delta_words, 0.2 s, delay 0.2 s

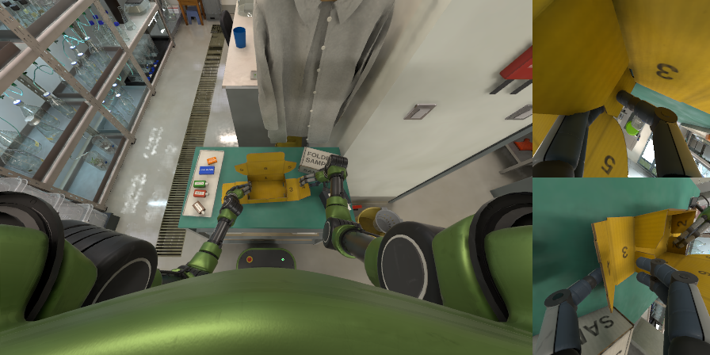R 216 900 413, -69 72 -4, -72 -69 -5, 42, tips 0 -31 145, 12 29 147, -12 29 146. L -109 924 420, 47 52 71, -86 43 27, 0, tips 0 2 141, 12 -10 148, -12 -13 147. Base. Head 0 63. Camera 967, 0 89 45, 100 0 0

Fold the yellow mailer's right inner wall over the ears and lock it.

R left 10 up 17 tipleft 1 close 1t500501500i500501500m500501500 L left 2 down 10 near 5 tipaway 1t500481489i500523487m500527487 B500500500 E500500
